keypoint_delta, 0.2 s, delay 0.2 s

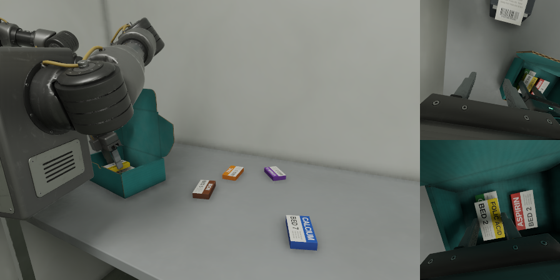R -348 351 903, 16 97 18, 77 -1 -64, 47. L -470 230 1023, 6 99 11, 85 1 -52, 60. Base. Camera 403, -1 29 96, 100 4 0

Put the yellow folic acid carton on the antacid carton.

R499513500504500497497501503 L500500499 B500500500
